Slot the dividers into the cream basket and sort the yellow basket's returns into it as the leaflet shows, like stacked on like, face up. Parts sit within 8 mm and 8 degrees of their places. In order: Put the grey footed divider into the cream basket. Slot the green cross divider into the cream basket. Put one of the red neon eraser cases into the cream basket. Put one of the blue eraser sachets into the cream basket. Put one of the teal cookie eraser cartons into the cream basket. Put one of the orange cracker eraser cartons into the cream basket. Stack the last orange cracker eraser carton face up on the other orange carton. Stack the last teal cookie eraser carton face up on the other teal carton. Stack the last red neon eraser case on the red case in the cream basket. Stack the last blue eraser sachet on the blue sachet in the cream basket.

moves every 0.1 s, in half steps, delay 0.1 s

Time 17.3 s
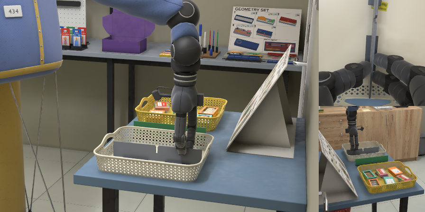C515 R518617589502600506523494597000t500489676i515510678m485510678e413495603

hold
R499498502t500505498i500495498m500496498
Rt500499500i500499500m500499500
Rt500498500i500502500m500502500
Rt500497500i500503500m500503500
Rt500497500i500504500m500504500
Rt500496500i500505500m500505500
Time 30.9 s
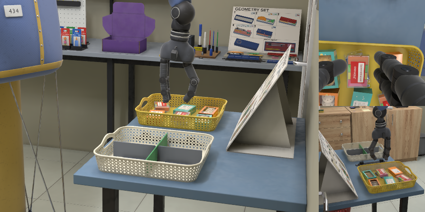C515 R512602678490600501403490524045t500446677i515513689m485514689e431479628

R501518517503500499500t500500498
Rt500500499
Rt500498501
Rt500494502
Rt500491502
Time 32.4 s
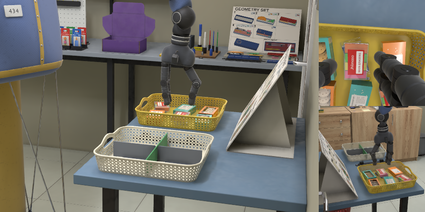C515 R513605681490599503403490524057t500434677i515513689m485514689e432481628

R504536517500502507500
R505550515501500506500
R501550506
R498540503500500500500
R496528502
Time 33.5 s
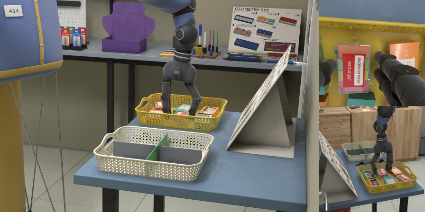C515 R513618683487599503404486525056t500435677i515513689m485514689e437490631

Rt500511501
Rt500511500
Rt500512500
Rt500512499
Rt500512499
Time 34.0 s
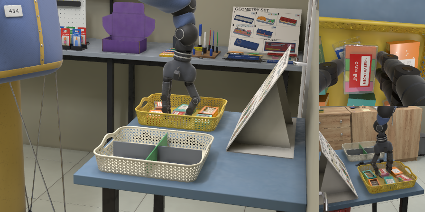C515 R513618683487599503404486525047t500447678i515517690m485517690e437490631

Rt500511499
hold
Ri500493499m500494499
hold
hold
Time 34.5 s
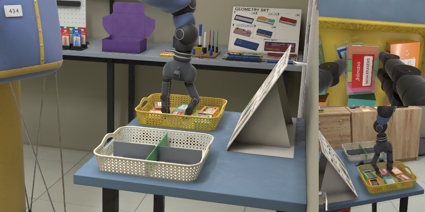C515 R513618683487599503404486525047t500450678i515519691m485519690e437490631

R501480503e500488504
R499460502e495476504
R500432493e487460501
R499420480e481452497
R503426444
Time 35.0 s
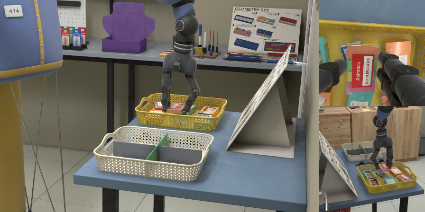C515 R513604680487599503404487524047t500450678i515519691m485519690e433482630

R502452413
R502476387
R502492380
R503496378
R503496381
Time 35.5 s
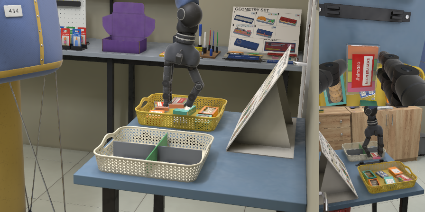C515 R514600653487599504404486524047t500450678i515519691m485519690e425478622

R503496381
R502496380e490504486
R502498380
R503498381
R502502387
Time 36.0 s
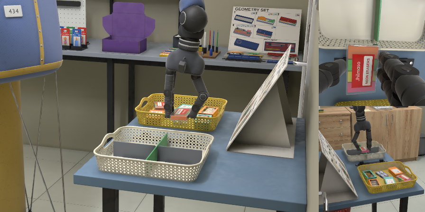C515 R515600620486599504404486524047t500450678i515519691m485519690e421479617

R502508401
R500518433
R499524464
R499516490
R500504500
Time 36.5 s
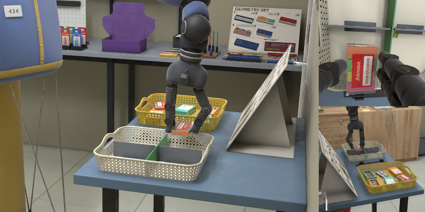C515 R515605604486599504404486524047t500450678i515519691m485519690e422484615

hold
hold
R499510502502498501500
R500526500502496504500
R500546500
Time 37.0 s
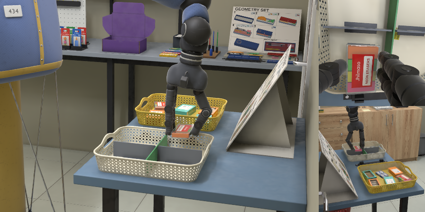C515 R515608604485599504404485523047t500450678i515519691m485519690e423486616

R501554503
R499550502
R499536502
R500524504
R500514504
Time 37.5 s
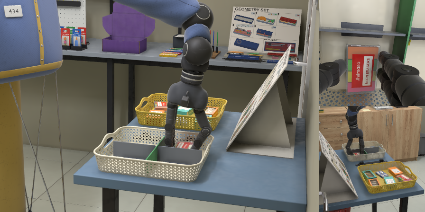C515 R515620603485599504404484523047t500450678i515519691m485519690e425493615

R498506503
hold
R499498502
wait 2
Rt500505500i500495499m500496499
hold
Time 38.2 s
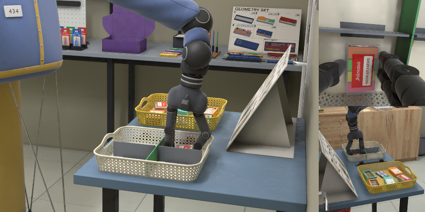C515 R515621603485599504404484523047t500450678i515519691m485519690e425494615

hold
Rt500498500i500501500m500500501
hold
Rt500498500
Rt500498500i500499500
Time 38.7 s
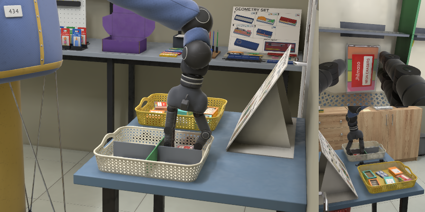C515 R515621603485599504404484523050t500448678i515520691m485520691e425494615

Rt500498500
Rt500498500
Rt500498500
Rt500498500
Rt500498500
Rt500498500
Rt500498500
Rt500498500
R498494503t500498500
R498480503t500498500
R497460505t500498500
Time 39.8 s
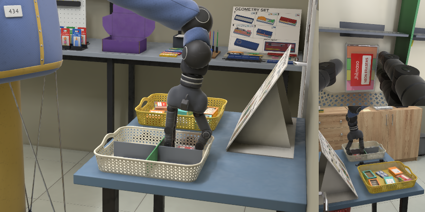C515 R515620604485599504404484523055t500442678i515519691m485519691e425493615

R499430509500498500500t500498500e499460513
R500412519
R501416550500496500500
R498438584500492500500
R500464610500488500500
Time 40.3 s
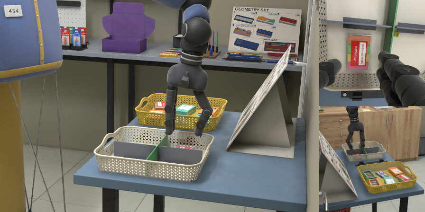C515 R515602613486599503403485519056t500440678i515519691m485519691e422480617

R499486623500488500500
R500498629500488500500
R499500630500488500500
R499498630500488500500e528496535
R499498630501486498500e530494538
